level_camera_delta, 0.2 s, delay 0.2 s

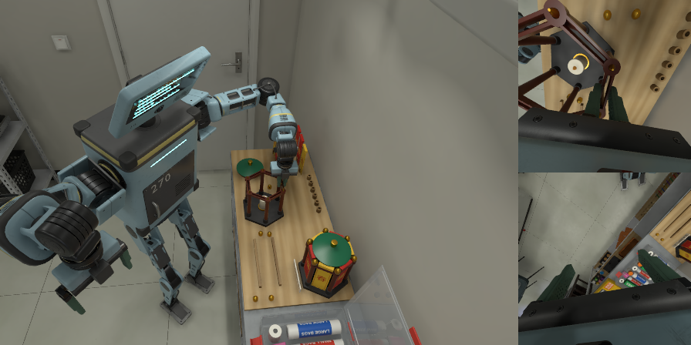R -297 680 316, 0 100 0, 55 0 83, 110. L 148 1084 987, -1 100 1, 99 0 12, 14. Base. Camera 1273, 3 72 70, 100 -4 0

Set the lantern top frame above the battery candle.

R500500500 L500500500500500500520 B500500500
